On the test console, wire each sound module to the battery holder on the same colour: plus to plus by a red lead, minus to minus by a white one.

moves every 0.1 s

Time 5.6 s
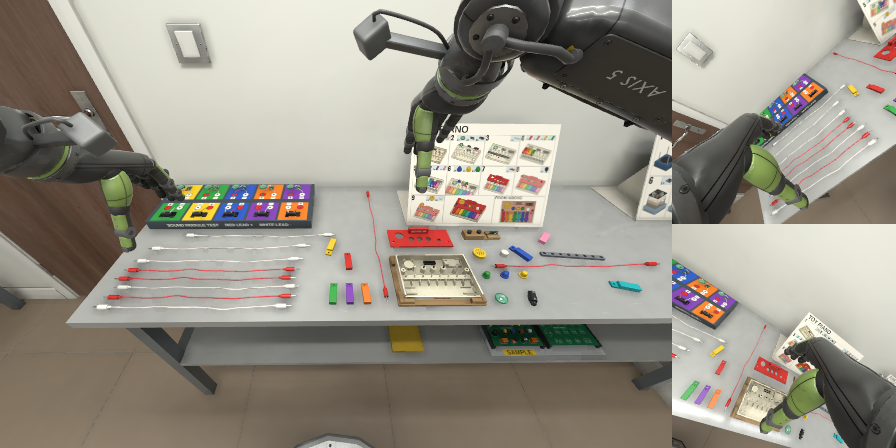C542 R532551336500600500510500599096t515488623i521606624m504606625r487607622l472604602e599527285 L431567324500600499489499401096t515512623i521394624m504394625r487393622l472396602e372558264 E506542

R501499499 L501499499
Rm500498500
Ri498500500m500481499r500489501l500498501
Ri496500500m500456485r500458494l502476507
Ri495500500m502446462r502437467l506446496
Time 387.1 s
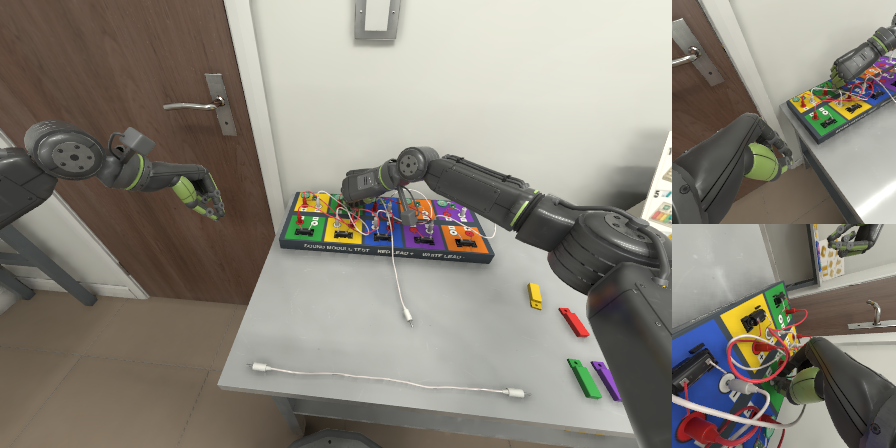C542 R512604381496583556400498496000t514540624i516559627m507545563r490543556l478541551e586562299 L442584346537593491475500403000t514459624i518448626m507456569r490459561l479460555e374559267 E506542

R505508500499493499500t505531484i507465481
R507511500499486499500t505533483i507463480
R508513500499483499500
R508515501499484499500
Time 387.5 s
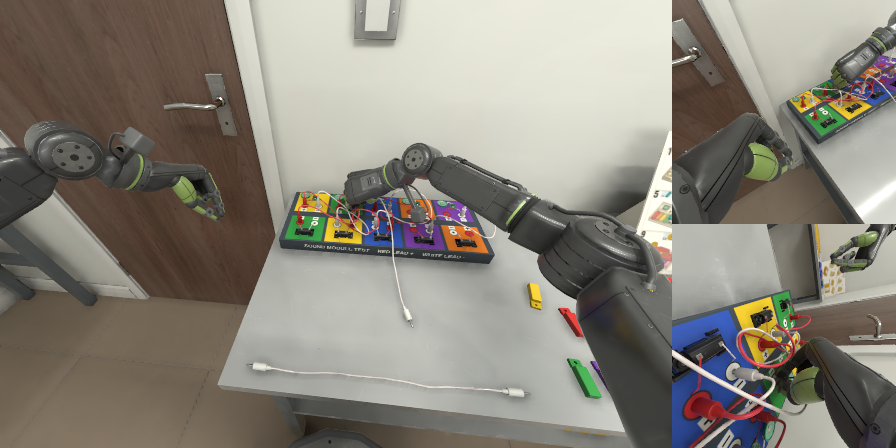C542 R513606380487583555402498480000t513543623i517554626m507545563r490543556l478541551e584566300 L442584346537593491475500403000t514459624i518448626m507456569r490459561l479460555e374559267 E506542

R505510503500490500500
hold
R504510503
hold
Rt504526486i506468482
R503507502t503517491i504477488m500500502r500499502l500499501
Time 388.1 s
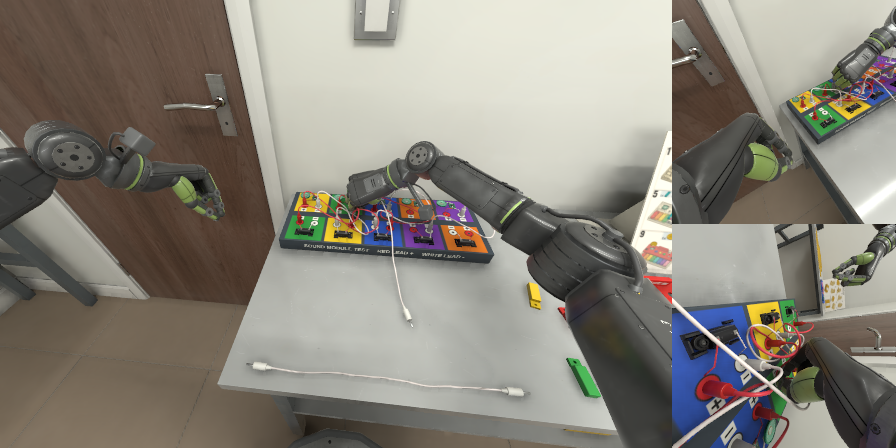C542 R513606381482582554404497471000t515546622i517554626m507545563r490543556l478541551e582567300 L442584346537593491475501403000t514459624i518448626m507456569r490459561l479460555e374559267 E506542

R502504501t502498499i501495497m499499507r500499503l501499503
R502501499t501485502i499509500m499499506r500498508l501498507
R502495496t500484502i498511500m500499508r500499505l501499504
R503484490i498512501e511487498
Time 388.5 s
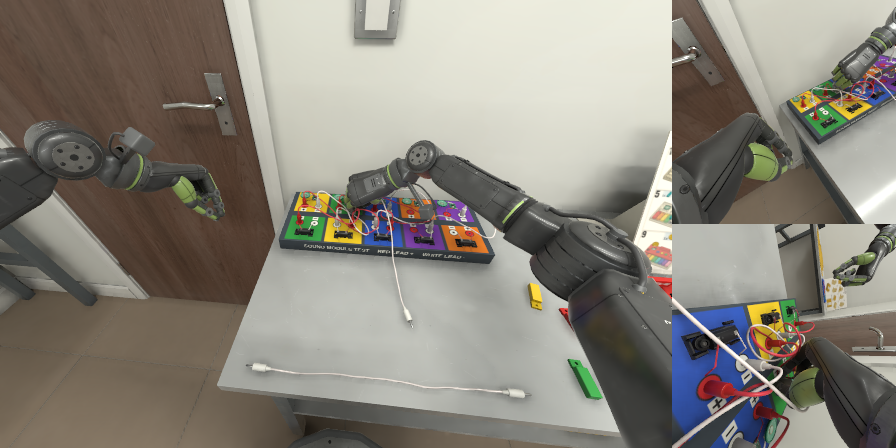C542 R514605379483583553404498472003t515534624i516560625m506544571r490541563l479539557e583567299 L442584346537593490475500403000t514459624i518448626m507456569r490459561l479460555e374559266 E506542

R504471485r500500502l500500502
R506462481i500501500r500499503
R506461482i500498500r500500502
R504474489r500500502l501500501
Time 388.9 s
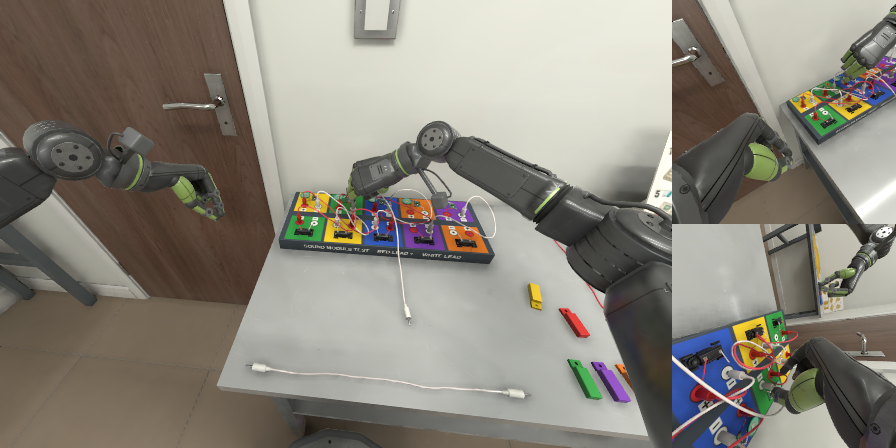C542 R515592372483583554404499472011t515529624i515566625m507543574r490540565l478539559e590559297 L442584345537593491475500403000t514459624i518448626m507456569r490459561l479460555e373559266 E506542

R502490496r500500501
hold
hold
hold
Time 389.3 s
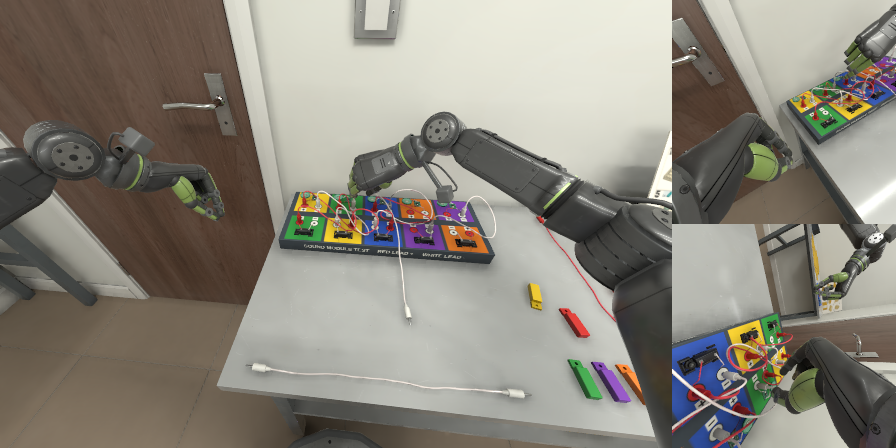C542 R516590372483583553404499472010t515529624i515565626m507543574r490540566l479539559e591558296 L442584345537593491475500403000t514459624i518448626m507456569r490459561l479460555e373559266 E506542

hold
hold
hold
R506497492495511505500 L509498498
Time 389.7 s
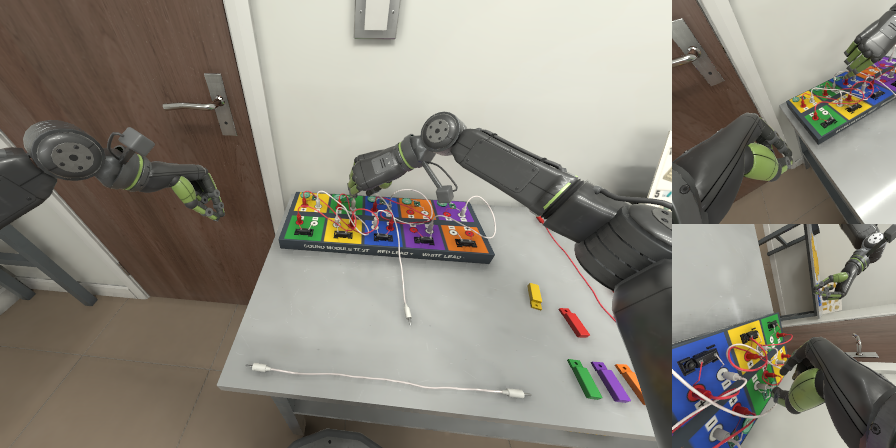C542 R516590372483583553404499471010t515529624i515565626m507543574r490540566l479539559e591558296 L442584345537593491475500403000t514459624i518448626m507456569r490459561l479460555e373559266 E506542

R511494484490522509500 L518497497500498500500
R515492481488527511500e530490482 L523496497
R515492481487527511500e527487482 L522495497500498501500
R514493481487527511500e524484482 L521496497500497500500
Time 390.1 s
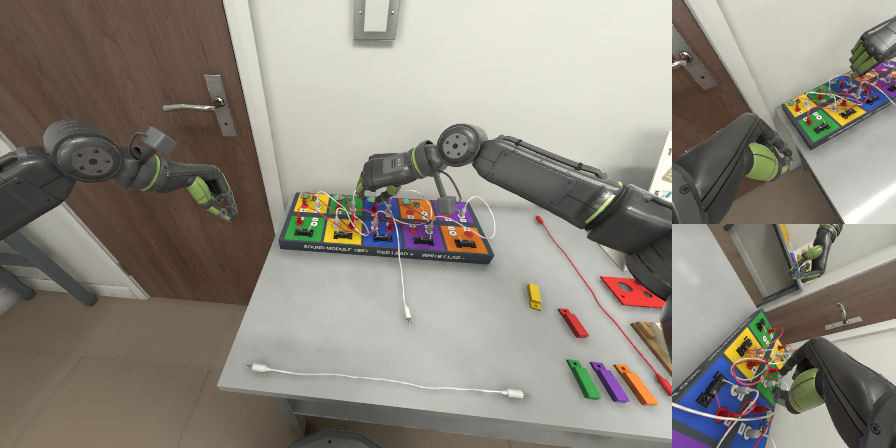C542 R521588364488589544402483508010t515529624i515565626m507543574r490540566l479539559e602555290 L450584345537593491477500403000t514459624i518448626m507456569r490459561l479460555e375559271 E506542

R513494481487526511500 L521497497500497500500
R514492481487527512500 L521497497500498500500
R515492482486527512500 L521496497500498500500
R515493482486527511500 L521496497500498500500
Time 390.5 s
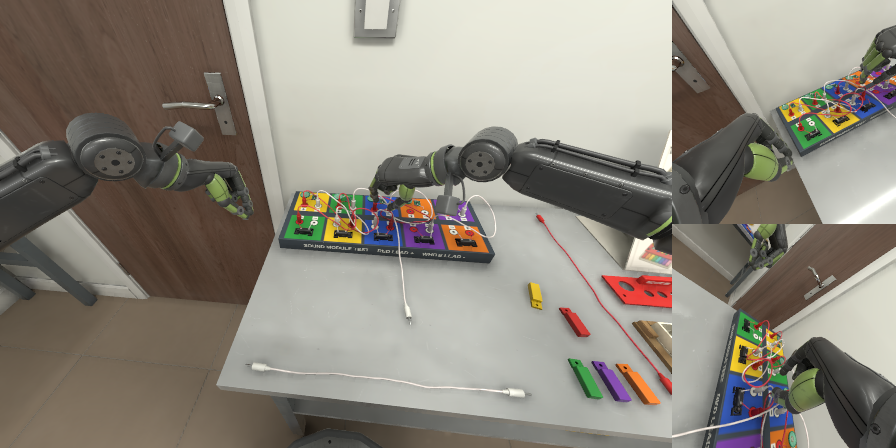C542 R527585356487594530417473549010t515529624i515565626m507543574r490540566l479539559e611548282 L459582344537592493481500402000t514459624i518448626m507456569r490459561l479460555e378559276 E506542

R515494481487527511500 L521496497500498500500
R514493481487527511500 L521497497500498500500
R514493481487527511500e511493486 L521497497500497500500
R515493482487527511500e510492486 L521496497
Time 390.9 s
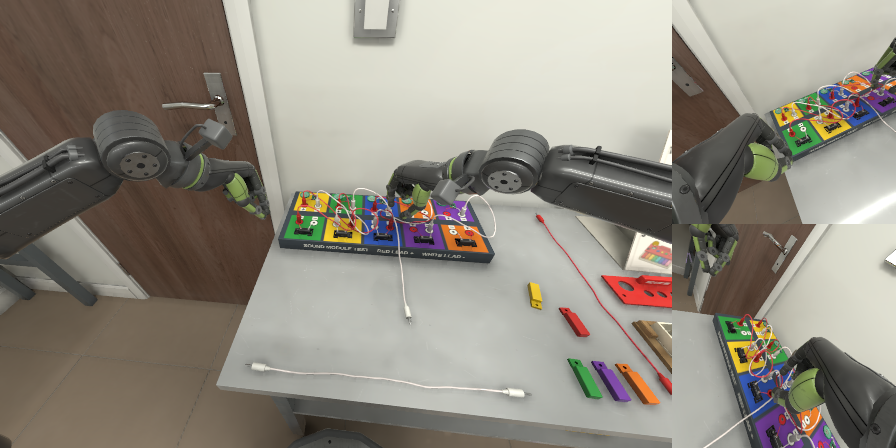C542 R533583348482597517447475581010t515529624i515565626m507543574r490540566l479539559e617545275 L468581343538592494484500401000t514459624i518448626m507456569r490459561l479460555e382560283 E506542

R515494482486527511500e509493487 L521496497500498501500
R515495481486526511500 L521497497500497501500
R515494481487526511500 L520497497
R515494481487527511500 L520497497500498500500
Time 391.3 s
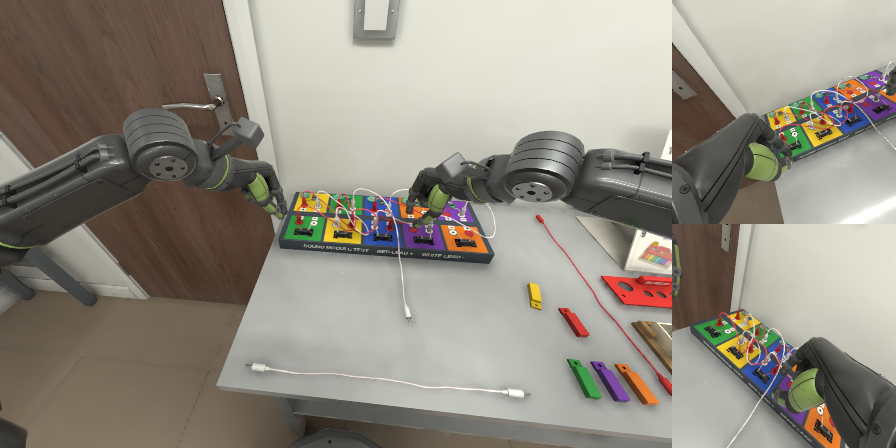C542 R539581340471595507486488598010t515529624i515565625m507543574r490540566l479539559e621543269 L476580342537593495488500401000t514459624i518448626m507456569r490459561l479460555e388559289 E506542

R513494482488525510500 L519496497500498500500
R508496488492516506500 L512497498
R503498495
hold
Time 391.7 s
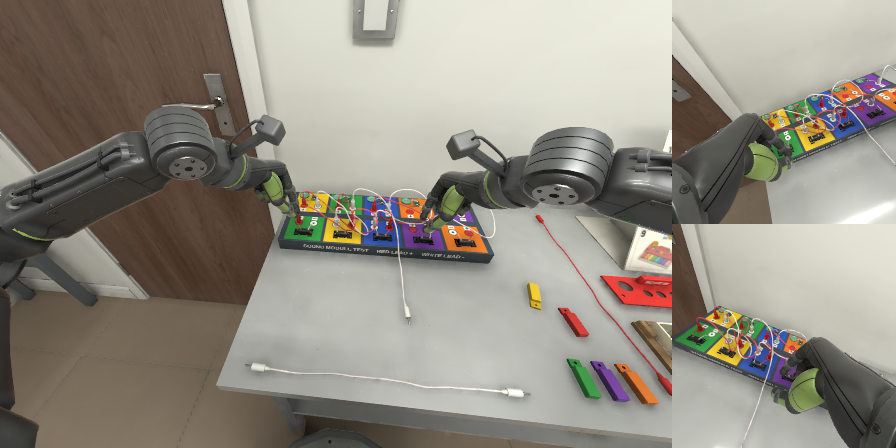C542 R542579335463593505511499599010t515529624i515565625m507543574r490540566l479539559e622542266 L482579342537593496489500401000t514459624i518448626m507456569r490459561l479460555e391559294 E506542

hold
hold
hold
R499499499
hold
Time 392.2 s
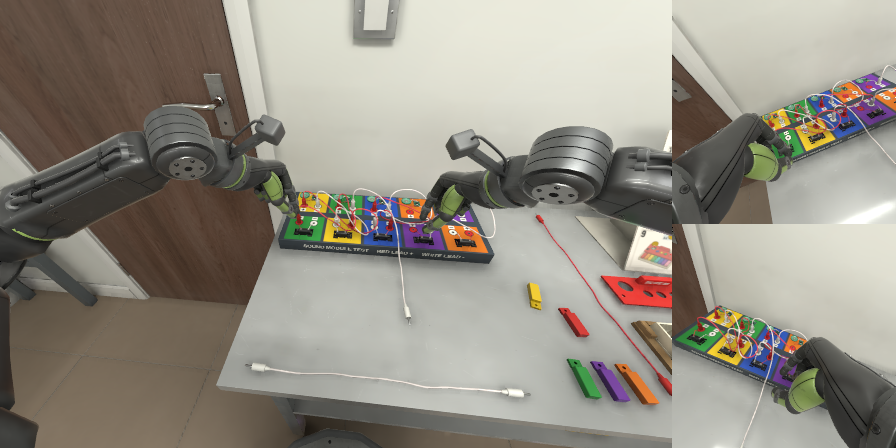C542 R542579335463593504510500599010t515529624i515565626m507543574r490540566l479539559e622542266 L482579342537593496489500401000t514459624i518448626m507456569r490459561l479460555e391559294 E506542

R499499499 L500499499
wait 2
B500500499
B496501492
B490502479
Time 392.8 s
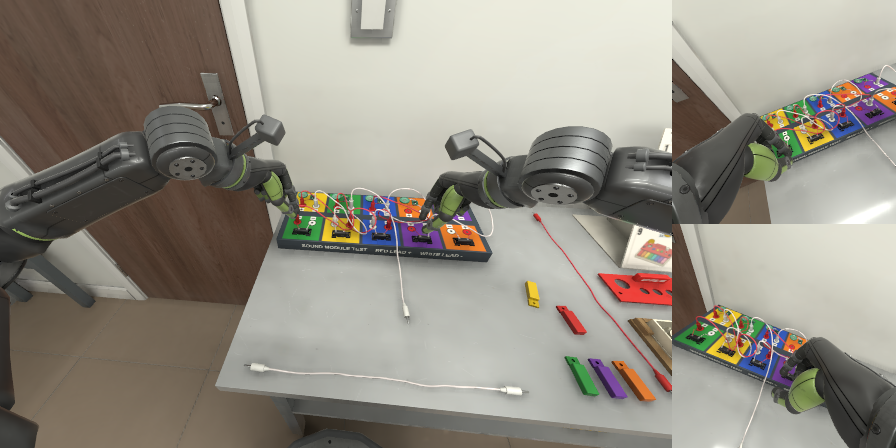C542 R542580335463593504510500599010t515529624i515565625m507543574r490540566l479539559e622542267 L482579341537593495489499401000t514459624i518448626m507456569r490459561l479460555e391559292 E506542

B482503463
B476504450
B470505439
B467506432
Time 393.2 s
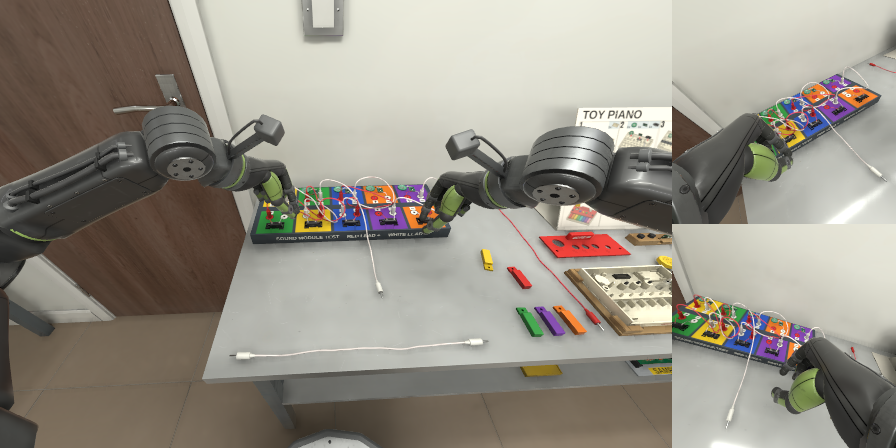C542 R542579334463593504510499599010t515529624i515565625m507543574r490540566l479539559e621542271 L482579341537593496489500401000t514459624i518448626m507456569r490459561l479460555e389559292 E506542

B465507428
B465508427
B466507430
B470506436
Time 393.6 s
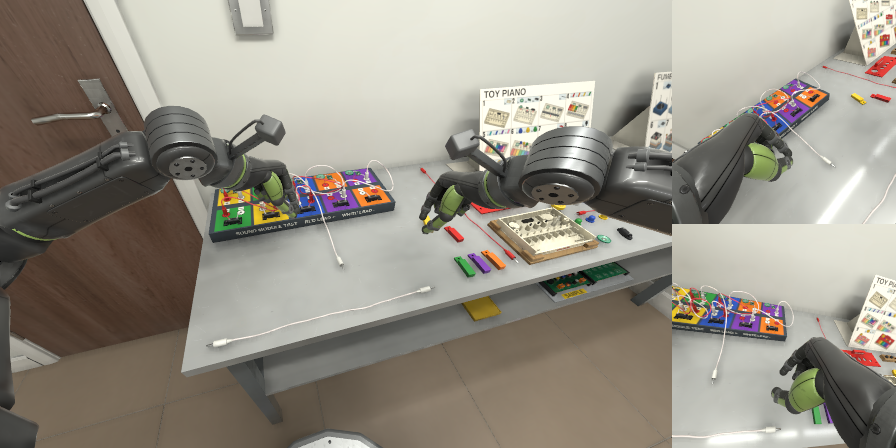C542 R542579335463593504510499599010t515529624i515565625m507543574r490540566l479539559e621542271 L482579342537593496489500401000t514459624i518448626m507456569r490459561l479460555e390559293 E506542

B474505446
B480504458
B487502472
B494501487
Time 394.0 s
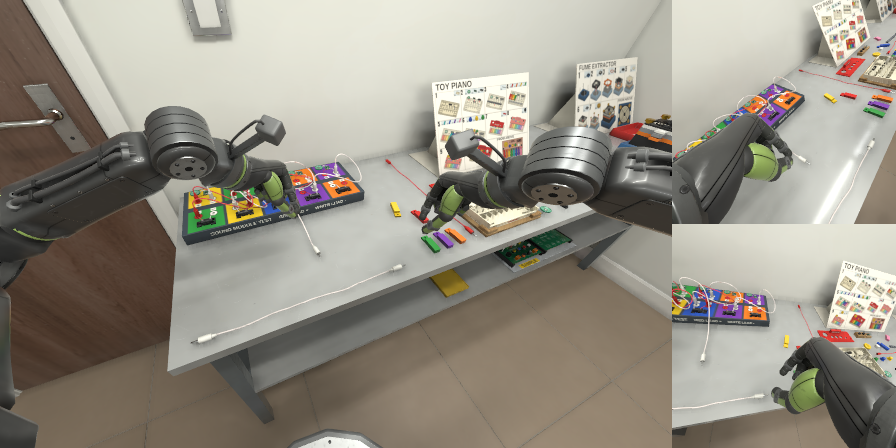C542 R542579335463593505510499599010t515529624i515565625m507543574r490540566l479539559e622542268 L482579342537593496489500401000t514459624i518448626m507456569r490459561l479460555e391559294 E506542

hold
hold
hold
hold
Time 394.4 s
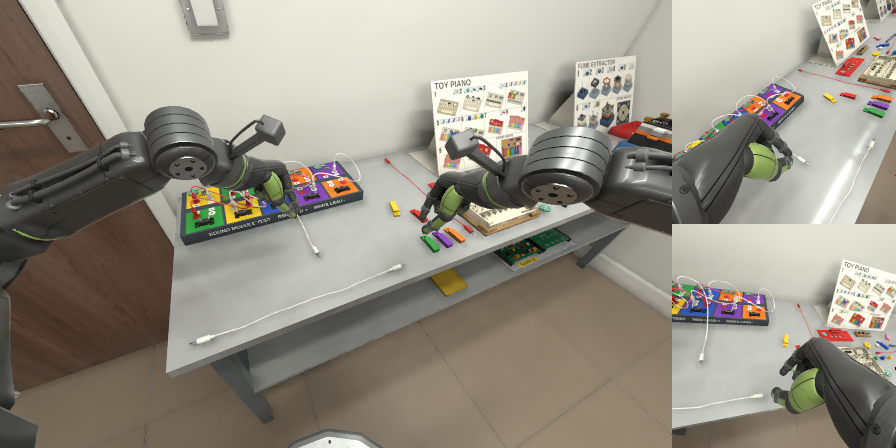C542 R542580335463593504510500599010t515529624i515565625m507543574r490540566l479539559e622542266 L482579342537593496489500401000t514459624i518448626m507456569r490459561l479460555e391559293 E506542

hold
R475508501501512500500t500504500i501495500 L501511503498511497500t501498499i501502500
R450517505501524501500 L502523508495521494500t501504500i500496501m500500502r500500502l500500502
R436522507501528501500t500504500i500494500 L500530512494525493500t500512500i498489500m500500505r500501503l501501503
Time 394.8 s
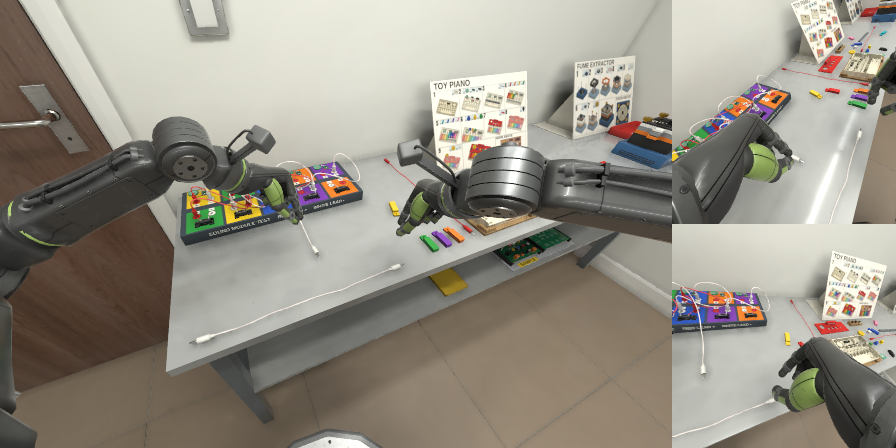C542 R529584337464593512532500595005t515532624i516560626m507543574r490540566l479539559e614541277 L482586343540590483470496405000t515461623i518446626m507456570r490459562l478460556e390562292 E506542

R436521507501529501500t500504500i500495500e425494560 L501529513495526493500t500514500i498486500m500500505r500502503
R438521506502529501500t500504500i501494500e415498552 L503528511495525492500t500510500i498489499r500500502l500501502
R440520505502529501500t500504500i501494500e411504541 L504527510496525492500t500504500i499495499r500500502l500500502
R441522505501528502500t500504500i501494499e410512529 L504528511496525493500
